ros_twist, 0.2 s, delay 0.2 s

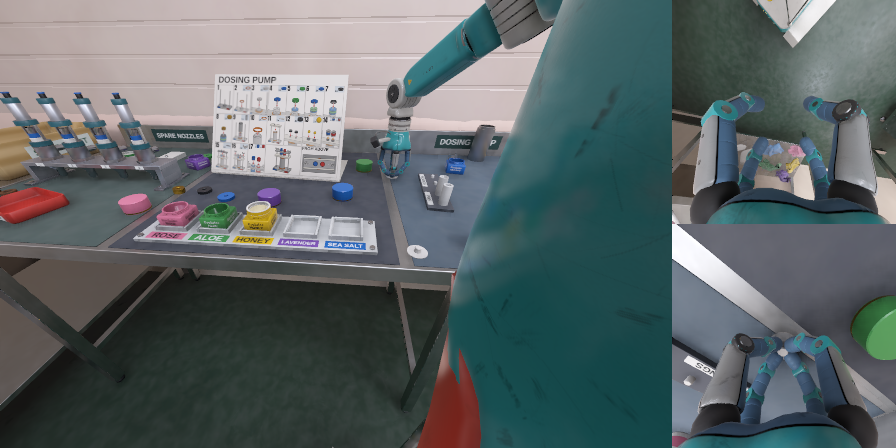R 372 -711 14, 0 0 -100, 44 -90 0, 8, tips 0 -12 120, 10 0 120, 0 10 120, -11 0 120. L 333 217 136, 1 0 -100, -100 1 -1, 59, tips 0 36 123, 36 0 123, 0 -36 123, -36 0 123. Base. Head -54 34. Camera 128 -72 277, 48 -67 -57, -81 -58 0

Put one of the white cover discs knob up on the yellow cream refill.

right_twist: {linear: {x: 0.002, y: 0.002, z: 0.040}, angular: {x: 0.00, y: 0.01, z: -0.11}}
right_gripper: {position: 0.000}
right_thumb: {thumb_x: 0.000, thumb_y: 0.000, thumb_z: 0.000}
right_index: {index_x: 0.000, index_y: 0.000, index_z: 0.000}
right_middle: {middle_x: 0.000, middle_y: 0.000, middle_z: 0.000}
right_ring: {ring_x: 0.000, ring_y: 0.000, ring_z: 0.000}
left_twist: {linear: {x: 0.000, y: 0.000, z: 0.000}, angular: {x: 0.00, y: 0.00, z: 0.00}}
left_gripper: {position: 0.060}
left_thumb: {thumb_x: 0.000, thumb_y: 0.000, thumb_z: 0.000}
left_index: {index_x: 0.000, index_y: 0.000, index_z: 0.000}
left_middle: {middle_x: 0.000, middle_y: 0.000, middle_z: 0.000}
left_ring: {ring_x: 0.000, ring_y: 0.000, ring_z: 0.000}
cmd_vel: {linear: {x: 0.000, y: 0.000}, angular: {z: 0.00}}
head: {pan: 0.00, tilt: 0.00}
